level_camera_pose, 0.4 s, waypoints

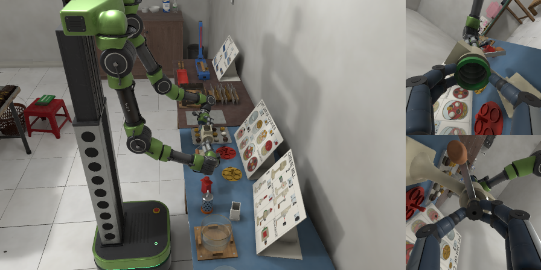R 67 1033 1358, -13 -2 99, -58 -81 -9, 16, tips 0 -17 144, 12 17 145, -12 15 145. L 52 1033 1507, 12 0 -99, -52 85 -6, 49, tips 0 33 145, 12 -34 146, -12 -33 146. Base. Camera 1961, 2 58 81, 100 -3 0
R517758589487498599442419491016t500500500i500500500m500500500 L513758627512500401448585494049t500500500i500500500m500500500 B500500500

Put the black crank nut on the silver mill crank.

R517758590487500599540409505001t500528485i500475489m500480492 L513758626513500401531595504035t500466489i500530490m500527492
